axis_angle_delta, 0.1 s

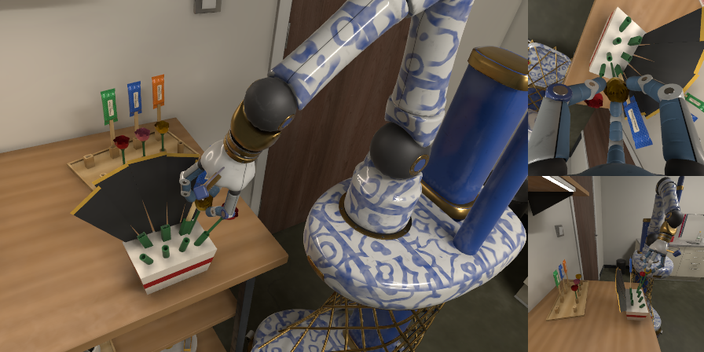R 425 -81 236, 21 -33 -92, 6 -94 34, 31, tips 0 -23 146, 21 12 146, -20 11 146. Base. Camera 663 442 762, -44 -65 -62, -87 47 12

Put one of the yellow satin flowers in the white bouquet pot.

position: 0.3 0.7 -0.8; rotation: -0.98 0.19 0.01 1.1; gripper: 1.6; thumb: 0.0 0.5 -0.2; index: -0.6 -0.4 -0.3; middle: 0.6 -0.3 -0.3
base: 0.0 0.0 0.0
